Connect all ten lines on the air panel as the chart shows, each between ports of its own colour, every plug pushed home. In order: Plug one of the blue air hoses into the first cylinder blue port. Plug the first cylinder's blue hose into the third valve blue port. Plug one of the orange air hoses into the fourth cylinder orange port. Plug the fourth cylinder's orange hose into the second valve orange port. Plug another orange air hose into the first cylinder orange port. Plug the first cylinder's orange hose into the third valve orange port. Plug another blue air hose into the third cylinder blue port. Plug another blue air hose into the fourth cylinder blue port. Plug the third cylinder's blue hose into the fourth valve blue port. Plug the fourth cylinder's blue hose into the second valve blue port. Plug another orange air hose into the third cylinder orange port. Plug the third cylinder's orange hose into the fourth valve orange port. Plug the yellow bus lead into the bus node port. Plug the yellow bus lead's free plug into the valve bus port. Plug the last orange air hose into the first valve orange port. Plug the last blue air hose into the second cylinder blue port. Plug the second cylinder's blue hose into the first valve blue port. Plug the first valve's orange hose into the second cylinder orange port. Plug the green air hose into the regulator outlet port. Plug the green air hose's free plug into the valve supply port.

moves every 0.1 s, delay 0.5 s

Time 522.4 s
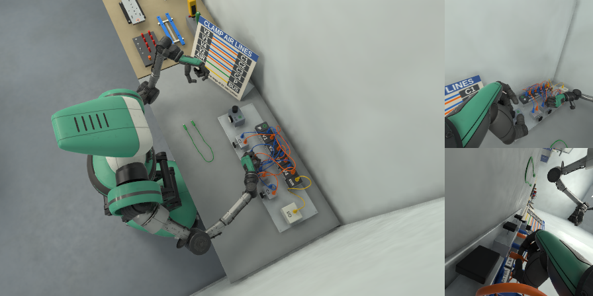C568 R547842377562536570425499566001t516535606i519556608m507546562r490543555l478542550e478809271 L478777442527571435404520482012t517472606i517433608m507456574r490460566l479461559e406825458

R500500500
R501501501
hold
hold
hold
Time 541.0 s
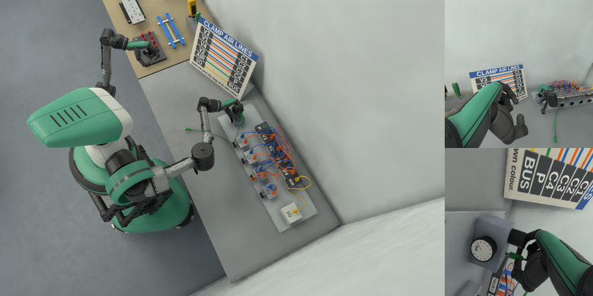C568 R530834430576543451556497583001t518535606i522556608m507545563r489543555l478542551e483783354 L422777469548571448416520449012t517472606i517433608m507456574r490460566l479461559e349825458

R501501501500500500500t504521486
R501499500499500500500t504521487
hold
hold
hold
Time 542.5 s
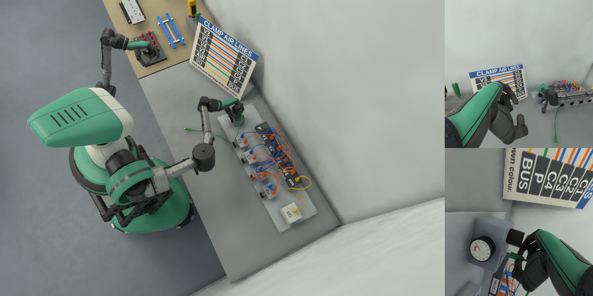C568 R530833430575546451555498583000t517535606i518556608m507545563r489543555l478542551e484783353 L422778469548571448416520449012t517472606i517433608m507456574r490460566l479461559e349825458

R499499500
hold
hold
R500500500500503500500
R500499501500506500500
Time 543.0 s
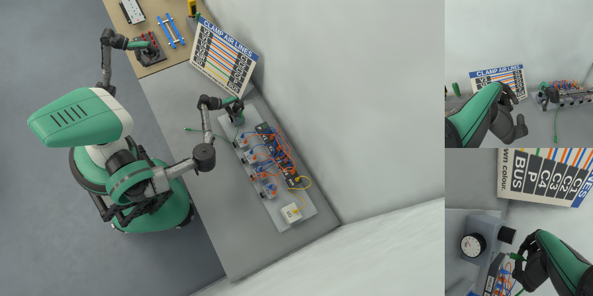C568 R530829430574546451555498583001t516535606i519556608m507546562r489543555l478542550e485781352 L422778469548571448416520449012t517472606i517433608m507456574r490460566l479461559e349825458

R501499503499511499500
R502498505499515499500
R502498506499517500500t501511493i502489493m500499501
R501498505499517500500t502514492i503487492
R500498503499513499500t502516491i503485490
R500498502499509499500t503518490i504483489
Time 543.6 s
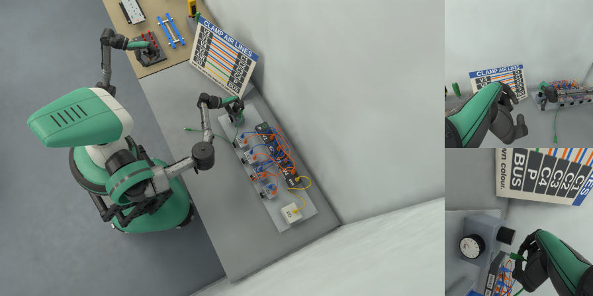C568 R530829430571546447560498580001t516535606i519556608m507546562r489544555l478542550e483782354 L422778469548571448416520449012t517472606i517433608m507456574r490460566l479461559e349825458

Rt502517490i503484489
Rt501513493i502488492m500501499
Rt501510495i502490494
hold
Rm500500501
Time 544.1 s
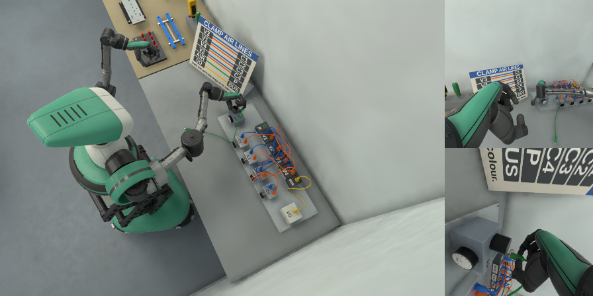C568 R530828432555544429580499560001t516535606i519556608m507545562r489544555l478542550e471785369 L422778469548571448416520449012t517472606i517433608m507456574r490460566l479461559e349825458

hold
hold
R499501499501500498500e501506497
R498503497502500495500e502510495
R498505496502500493500t503511494i501489494
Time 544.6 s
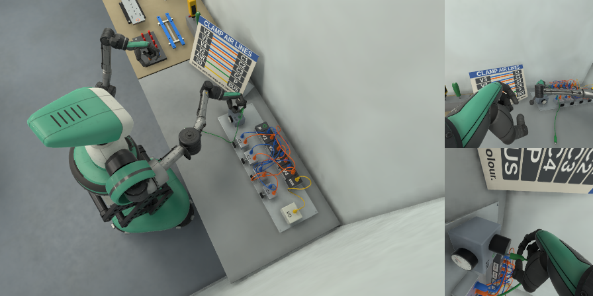C568 R530828432553544427581499559001t516535606i520556608m507546562r489544555l478542550e469785372 L422778469548571448416520449012t517472606i517433608m507456574r490460566l479461559e349825458

R499505496502500492500i501490494
R499505497503500492500e501510496
R498504497503500493500e501511496
R499504497502500494500e500510497
R499504497501501495500e498508499
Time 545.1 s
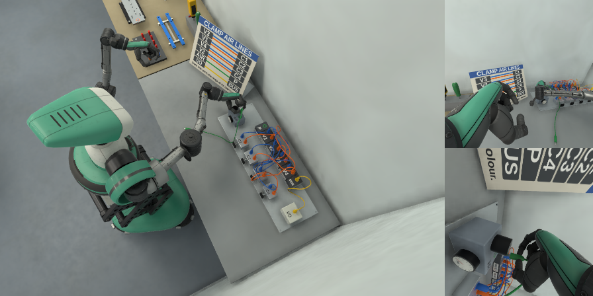C568 R530829431555542428581495559001t516535606i520556608m507546563r489544555l478542550e469787371 L422778469548571448416520449012t517472606i517433608m507456574r490460566l479461559e349825457

R500505498
R500505500500500499500
R500504500
R499504500
R499504500
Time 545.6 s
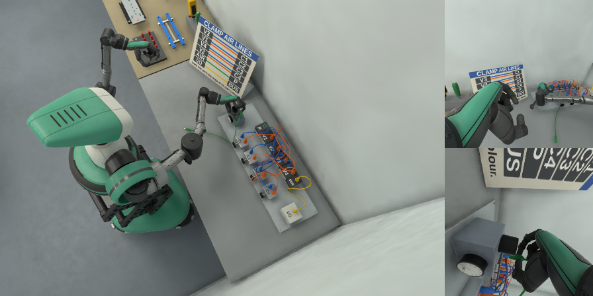C568 R529831430560538430579482558001t516535606i521556608m507546563r489544555l478542550e470792368 L422778469548571448416520449012t517472606i517433608m507456574r490460566l479461559e349825457

R500505500
R500505500501500500500
R500506500501500501500
R500506500t504514492i501487492
R500507500t504516490i501485490
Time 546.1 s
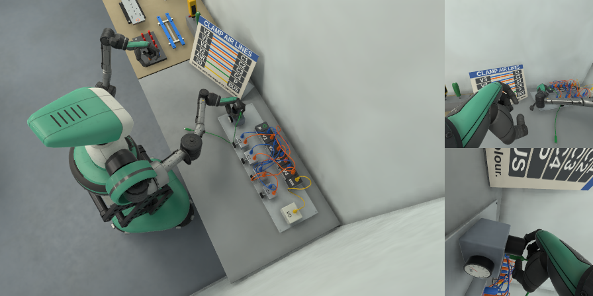C568 R529834429560537430579481558001t516535606i521556608m507546563r489544555l478542550e468794369 L422778469548571448416520449012t517472606i517433608m507456574r490460566l479461559e349825458

R500499500t505519488i503483488
R501498500
hold
Ri504483489
hold
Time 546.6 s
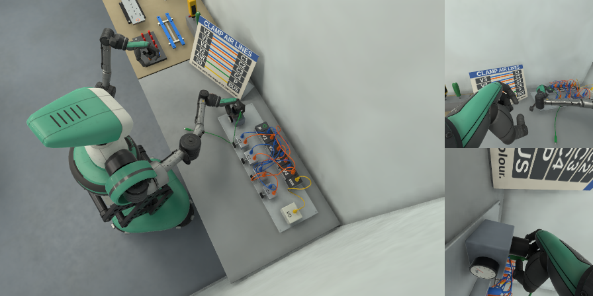C568 R529836429560538430579481558001t515535606i519556608m507546563r489544555l478542550e467795369 L422777469548571448416520449012t517472606i517433608m507456574r490460566l479461559e349825458

hold
Rt505522485i504481486
R500499499
R499499499
R499501499
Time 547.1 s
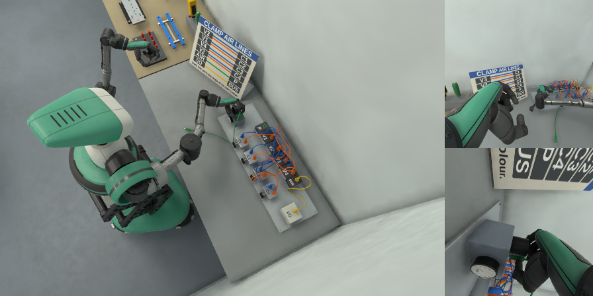C568 R529836429560538430579481558001t516534606i519556608m507546563r489544555l478542550e468795369 L422778469548571448416520449012t517472606i517433608m507456574r490460566l479461559e349825458

R499503500t504520487i503483488
R499505500t503515491i502486491m500500499
R500507500
R500509500t504517489i503484489
R500510500t505519488i503482487
R499511500t506521487i504480486m500500501
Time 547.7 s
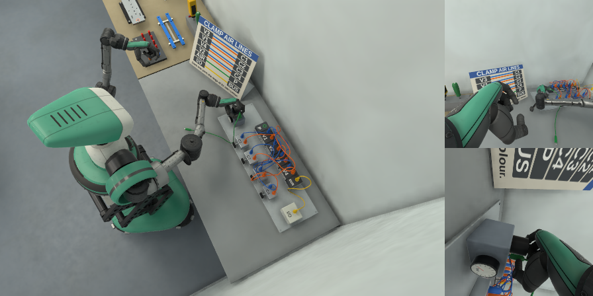C568 R529835429560538430579481558001t516535606i519556608m507546563r489544555l478542550e468795368 L422778469548571448416520449012t517472606i517433608m507456574r490460566l479461559e349825458

R500510500
R500511500
R500512500t507521486
R501501500500500500500t506521487i505479485
R501500500500500501500
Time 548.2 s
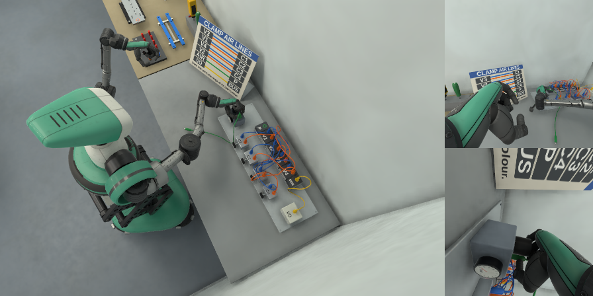C568 R529837429560538430579480557001t515535606i518556608m507546562r489544555l478542550e467796369 L422777469548571448416520449012t517472606i517433608m507456574r490460566l479461559e349825458

hold
hold
hold
hold
R499501500t504516491i503485490
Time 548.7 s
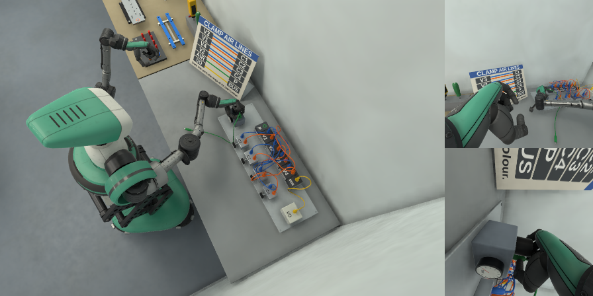C568 R529837429560539430580480557001t515535606i518556608m507546563r489544555l478542550e467796369 L422778469548571448416520449012t517472606i517433608m507456574r490460566l479461559e349825458

R499501499t501505498i501495498
Rt500499500i499500500
Rt500498500i499501500
Rt500498500i500501500
R500501499t500497500i500502499
Rt500494501i499507499m500499502r500499502l500499501
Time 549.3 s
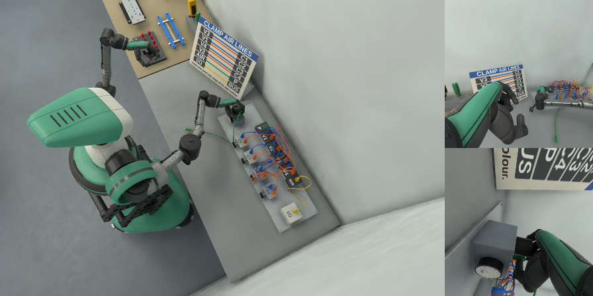C568 R529837429560539430580480557001t515535606i519556608m507546563r489544555l478542550e467796369 L422777469548571448416520449012t517472606i517433608m507456574r490460566l479461559e349825458

Rt502494500i499509498m500498506r500499504l500498504
Rt502497500i499507499m500498507r500498507l501498506
Rt502499500i500502500m500499507r500499504l500500504
R500499500m500500505l500500502
R500497500t501500500m500500504r500500502l500500502
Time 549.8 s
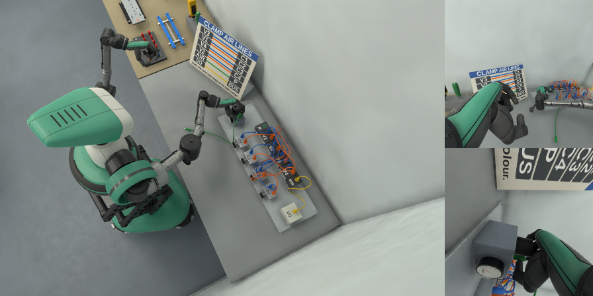C568 R529838429560539430580480557005t514533606i518559609m507546563r489544555l478542550e467796369 L422778469548571448416520449012t517472606i517433608m507456574r490460566l479461559e349825458

R499494501i500499500
R497489504
R494483507r500500502l501500501
R489478512500499500500l501500501
R484474515501499501500
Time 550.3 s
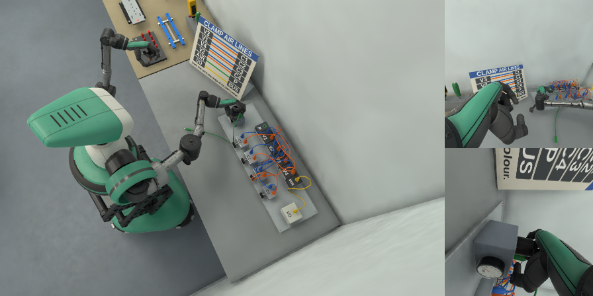C568 R529838429560539430580480557013t517527606i517567608m507543572r490542562l478540556e467796369 L422778469548571448416520449012t517472606i517433608m507456574r490460566l479461559e349825458

R479471514504497504500r500499501l500499501
R475470510507495507500
R473469502511492511500
R471471494514489515500l501500500e531489468
R469478488516488518500
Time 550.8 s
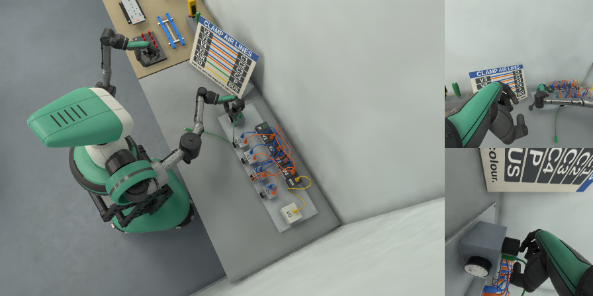C568 R526831432560539430579480558012t517527606i517566608m507543574r490541565l478540558e467793370 L422778469548571448416520449012t517472606i517433608m507456574r490460566l479461559e349825458

R468489485516487520500
R468504484516487522500
R469514485515487523500
R470523485514487523500
R471527486513486523500e506524456
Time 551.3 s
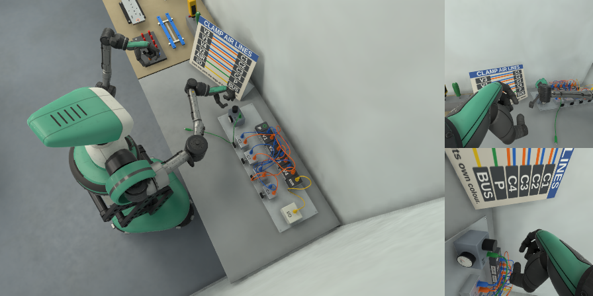C568 R513816436561558445574483564012t517527606i517566608m507543574r490541566l478539559e476787363 L422778469548571448416520449012t517472606i517433608m507456574r490460566l479461559e349825458

R471528486512486524500e503522455
R469524485511486525500e500520456
R467518485511487526500e497518458
R465514485510487526500e495515460
R465513485509486526500
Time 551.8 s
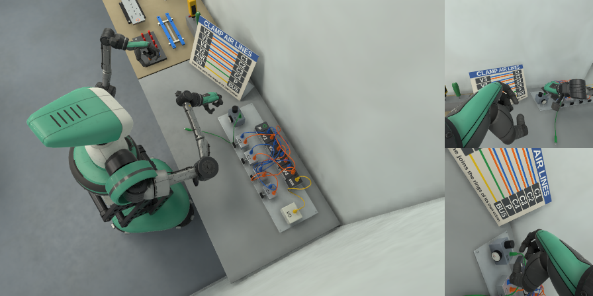C568 R496820430542588479562488577012t517527606i517566608m507543574r490541566l479539559e485796341 L422778469548571448416520449012t517472606i517433608m507456574r490460566l479461559e349825457

R466516486507486526500
R469522488506486527500
R473527490505487526500
R480532491504490521500
R486533494503493516500 L500500500
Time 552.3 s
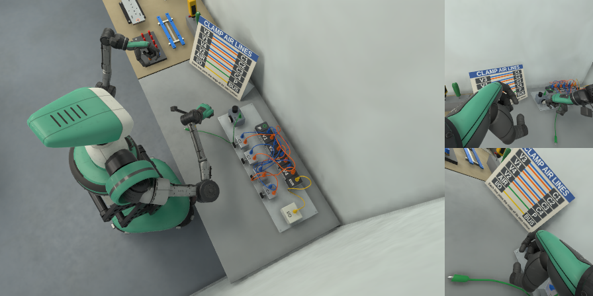C568 R478831424503600504545495589012t517527606i517566608m507543574r490541566l479539559e485805320 L422778469548571448416520449012t517472606i517433608m507456574r490460566l479461559e349825458

R491531496502495510500
R495525498501498505500
R498518499
R499511500
R500505500500500500500
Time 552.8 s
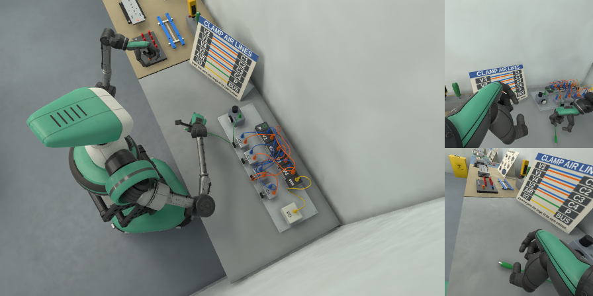C568 R462842418460591510524500597012t517527606i517566608m507543574r490540566l479539559e480812306 L422778469548571448416520449012t517472606i517433608m507456574r490460566l479461559e349825457

hold
hold
hold
R500500501
R500501503500499500500
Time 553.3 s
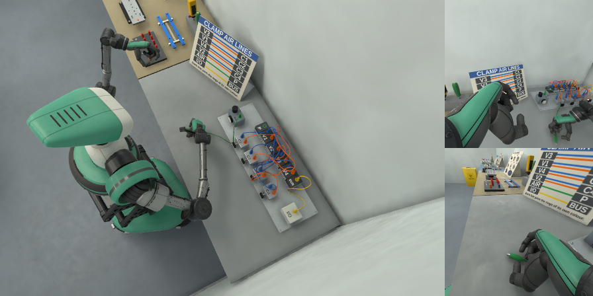C568 R459854417451587509520500598012t517527606i517566608m507543574r490540566l479539559e477816305 L422778469548571448416520449012t517472606i517433608m507456574r490460566l479461559e349825457

R501501505
R501501506501499500500
R500502504
R499504502
R499505500
R500505500
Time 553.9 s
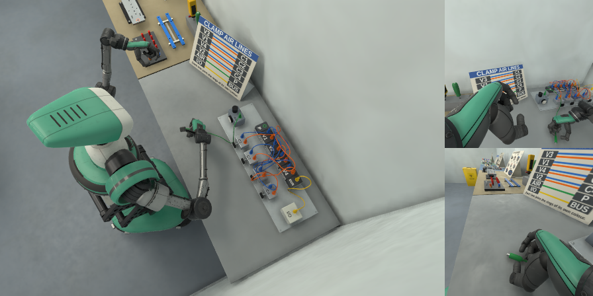C568 R459855418451587509519501598012t517527606i517566608m507543574r490540566l479539559e477816305 L422778469548571448416520449012t517472606i517433608m507456574r490460566l479461559e349825457

R500506500
R500506500
R500505499
R500505500
R500506500
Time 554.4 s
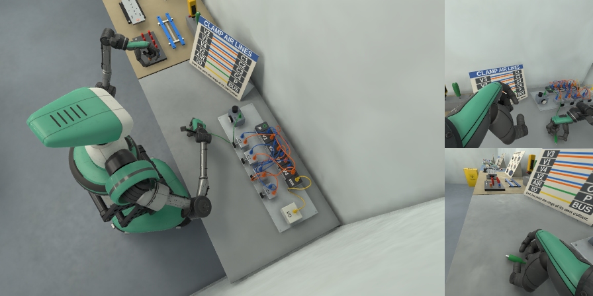C568 R459856420451587509518500598012t517527606i517566608m507543574r490540566l479539559e476817307 L422778469548571448416520449012t517472606i517433608m507456574r490460566l479461559e349825457

R500500500
hold
hold
hold
hold
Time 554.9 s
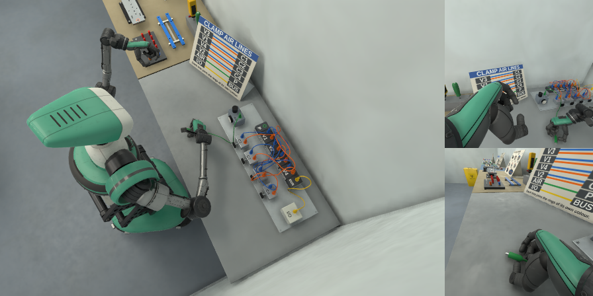C568 R459859420451587510518500598012t518527606i517566607m507543574r490540566l479539559e476818307 L422778469548571448416520449012t517472606i517433608m507456574r490460566l479461559e349825457

hold
Rt499501500i500499500
Rt500505500i501495500
hold
Ri500495500
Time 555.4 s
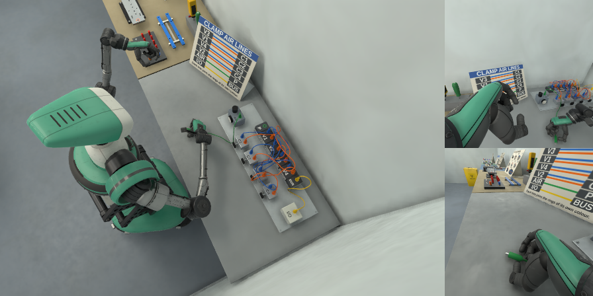C568 R459859420451587509518500598012t518527606i517566608m507543574r490540566l479539559e476818307 L422778469548571448416520449012t517472606i517433608m507456574r490460566l479461559e349825457

R500501500i500495500
Rt499501500i500495500
Rt500502500i501495500
Rt499500500i500499500
Rt501510496i502491495m500500498r500500498l500500499
Rt502518490i504484489m500500497r500500497l500500497
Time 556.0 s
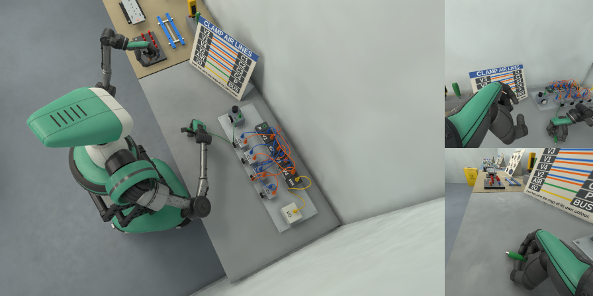C568 R459859420451587509518500598005t518532606i518561608m507543574r490540566l479539559e476818307 L422778469548571448416520449012t517472606i517433608m507456574r490460566l479461559e349825457

Rt502521488i504481487m500500497l501500497
Ri504482488m500500497r500500497
Rt502521488i504480487m500500497r500500497l501501498
Rt502521487m500500497l501501498
Rm500500497r500501497l500500498
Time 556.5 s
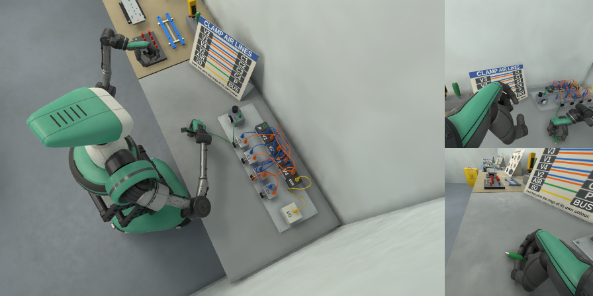C568 R459859420451587509519500598001t518534606i519556607m507543573r490541565l479539559e476818307 L422778469548571448416520449012t517472606i517433608m507456574r490460566l479461559e349825457

R500500500i504479485m500500497l500500498
R500498500
R500495500t503522486m500500497r500501497l500501498
R501487500500500499500t503520488i504481487
R504479500499500497500t502516491i503485490m500501497l500501498
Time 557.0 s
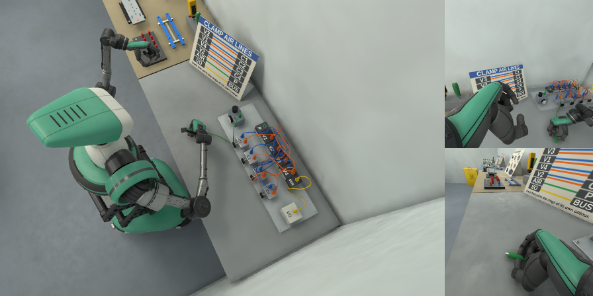C568 R459859420451587510519500598000t518535606i519556608m507543568r490541561l479540555e476818307 L422778469548571448416520449012t517472606i517433608m507456574r490460566l479461559e349825457

R512469500499498492500t501511494i502489493r500501498
R521461500498496487500t501512494i502487493m500501499l500501499
R532457500497495481500t502515492i503485491m500501500r500501499
R540457500496495475500t502517490i502483489
R547461500497494472500t503520488i501482487
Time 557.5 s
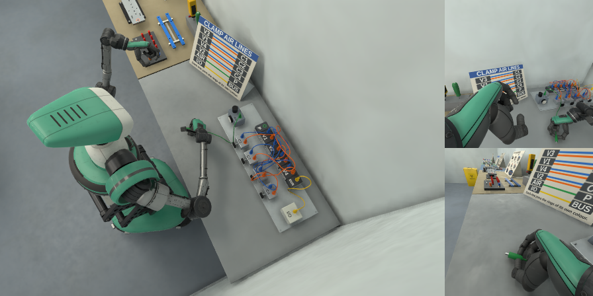C568 R460856420452587509519500598000t518535606i519556608m507543564r490542557l478541552e476817307 L422778469548571448416520449012t517472606i517433608m507456574r490460566l479461559e349825457

R550466500497493472500t504521486i504480485
R552468500498494472500t503519488i503482487
R552466500499494472500t503515492i503486491m500500499
R552466499499494471500t502512494i502489493
R552467498500494471500t502511494i502489494
